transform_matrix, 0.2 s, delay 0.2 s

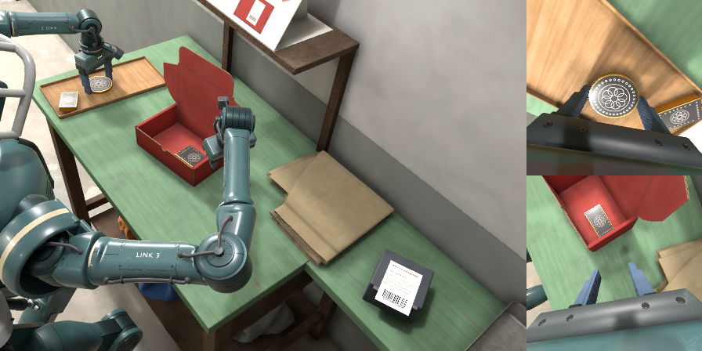R 495 -209 950, 23 34 -91, 94 -31 12, 50. L 531 385 817, 0 0 -100, -98 -21 0, 82. Base. Camera -112 -774 1780, 56 41 -72, 67 -73 11
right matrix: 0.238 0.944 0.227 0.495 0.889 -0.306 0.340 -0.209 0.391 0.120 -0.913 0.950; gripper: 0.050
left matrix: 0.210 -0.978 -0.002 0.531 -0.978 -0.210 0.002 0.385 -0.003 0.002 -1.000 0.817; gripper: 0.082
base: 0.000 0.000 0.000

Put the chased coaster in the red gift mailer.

right matrix: 0.238 0.944 0.227 0.496 0.889 -0.306 0.340 -0.209 0.391 0.120 -0.913 0.951
left matrix: 0.185 -0.983 -0.002 0.525 -0.983 -0.185 0.001 0.342 -0.002 0.002 -1.000 0.872; gripper: 0.072
